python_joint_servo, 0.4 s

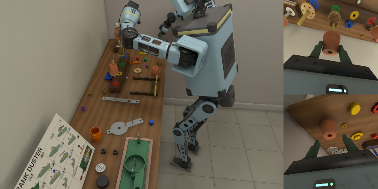R joints 116 69 -120 100 84 -39 10, 531 -393 906, 43 19 -88, -41 91 0, 74. L joints 115 12 -80 77 65 -101 85, 606 69 1131, 43 20 -88, -41 91 1, 51. Torso joints 468. Base. Camera -331 1301 1877, 40 -64 -65, -86 -51 -2
right.servo_j([2.026, 1.203, -2.098, 1.753, 1.458, -0.681, 0.179])
right.gripper.move(0.074)
left.servo_j([1.999, 0.206, -1.395, 1.352, 1.129, -1.770, 1.475])
left.gripper.move(0.051)
torso.move(0.468)
base.move(0.000, 0.000, 0.000)

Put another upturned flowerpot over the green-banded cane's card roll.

right.servo_j([2.029, 1.205, -2.097, 1.756, 1.457, -0.683, 0.179])
left.servo_j([1.918, 0.234, -1.454, 1.413, 1.081, -1.693, 1.540])
left.gripper.move(0.046)
